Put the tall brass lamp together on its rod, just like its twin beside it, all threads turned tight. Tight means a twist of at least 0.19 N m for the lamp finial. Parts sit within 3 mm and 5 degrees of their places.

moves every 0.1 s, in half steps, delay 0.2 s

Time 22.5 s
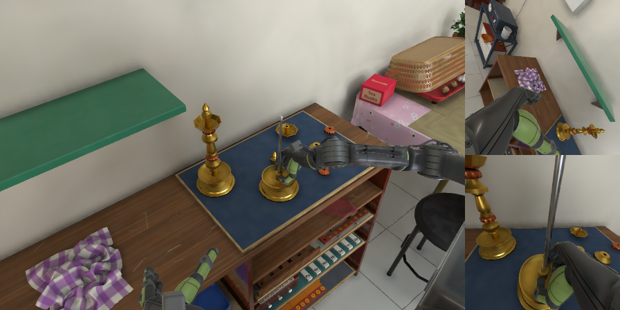C542 R523695443448585491481499598018t517525607i517571608m506544565r490542558l478540553e628672429 L471628328505524597591459506096t515512623i521394624m504394625r487393622l472396602e506655226

R502500501m500500505r500501503l501499504
Rr500500502
Rm500500502r500500502l500500502
hold
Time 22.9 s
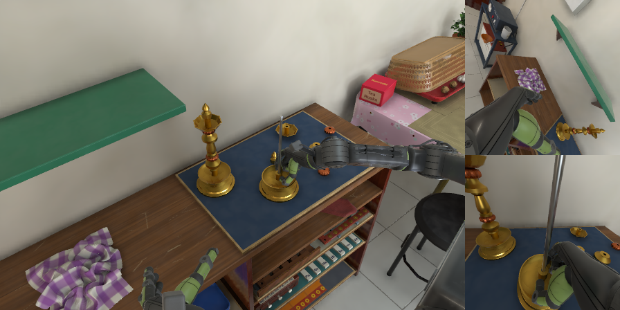C542 R523696443448585491481499598019t517523607i517571608m506544573r490542563l479539558e628672429 L472628328505524597591459506096t515512623i521394624m504394625r487393622l472396602e506655226

Rr500499501
Rr500499501
R506494501r500499501
R515486502
R531476507
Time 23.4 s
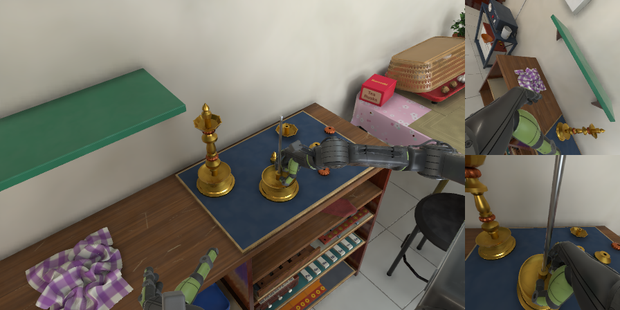C542 R523695443448585491481499598019t517523607i517571608m506544574r490540566l479539560e628672429 L471628328505524597591459506096t515512623i521394624m504394625r487393622l472396602e506655226

R549470509
R562472517500508500500t498489503i498511505
R566478527500518500500t498487507i498513508
R565488536498528499500i499510506
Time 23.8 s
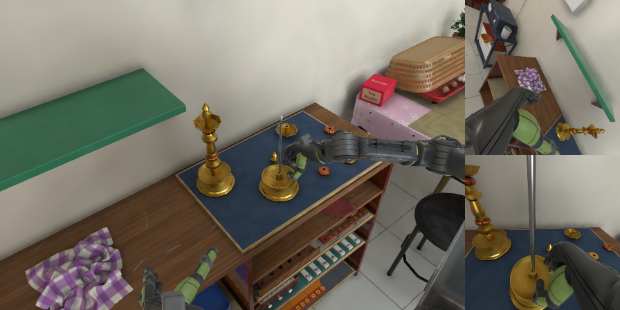C542 R533690446448585493484498599022t516521608i516573609m506544574r490540566l479539560e636669431 L472628328505524597591459506096t515512623i521394624m504394625r487393622l472396602e506655226

R563494546498534499500e536484503
R560500551498536499500t499498501e529484502
R558502555498536499500t500499501
R554506557498538499500
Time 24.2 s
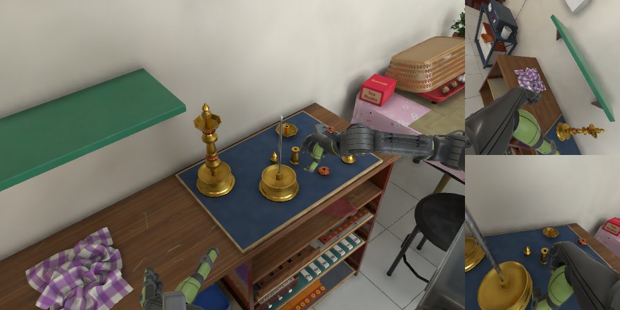C542 R546689455448585504507499600038t514510614i515583615m506544574r490540566l479539560e644666431 L472628328505524597591459506096t515512623i521394624m504394625r487393622l472396602e506655226

R554508557498538499500t501500500
R553506559500536500500
R553508559500536500500
R546508552498534499500e503496502
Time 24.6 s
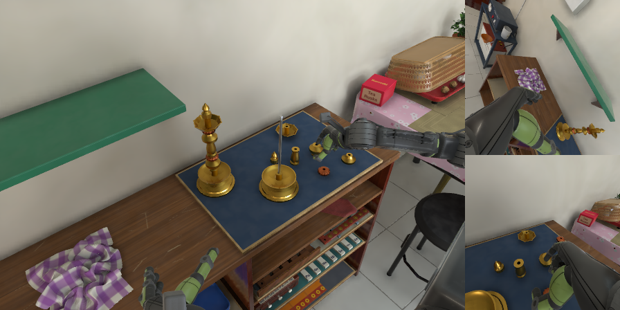C542 R558690468451586517533500594038t515510614i515583615m506544574r490540566l479539560e647665431 L472628328505524597591459506096t515512623i521394624m504394625r487393622l472396602e506655226

R536508541498528499500e498496503
R523504528501518498500
hold
R502498501
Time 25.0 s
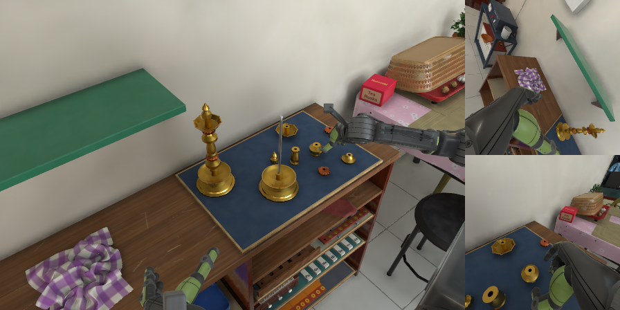C542 R566692477456586526552501586038t515510614i515583615m506544574r490540566l479539560e648665431 L472628328505524597591459506096t515512623i521394624m504394625r487393622l472396602e506655226

R501498498
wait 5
R498498499
hold
hold
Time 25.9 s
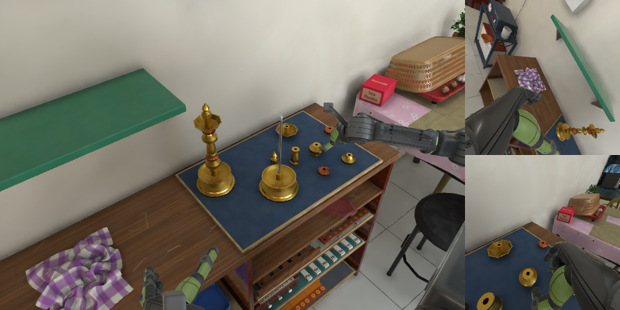C542 R566692477456586527552500585038t515510614i515583615m506544574r490540566l479539560e648665431 L472628328505524597591459506096t515512623i521394624m504394625r487393622l472396602e506655226

hold
R490528505
R475556513
R468562518
R470548519t500504496i500495493
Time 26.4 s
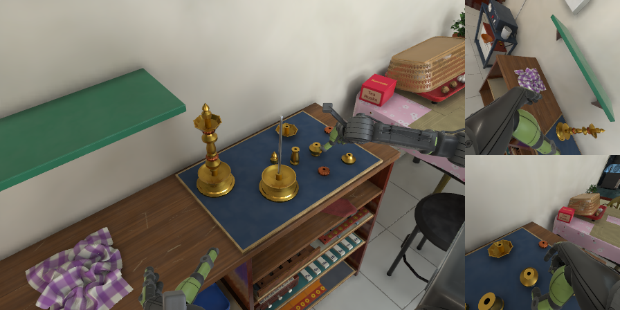C542 R564696478456586526552500585038t515510614i515583615m506544574r490540566l479539560e645668430 L472628328505524597591459506096t515512623i521394624m504394625r487393622l472396602e506655226

R478530512t501505493
R490514505t501505494i501496494
R494506501t501503496i501496498
Rt500505498
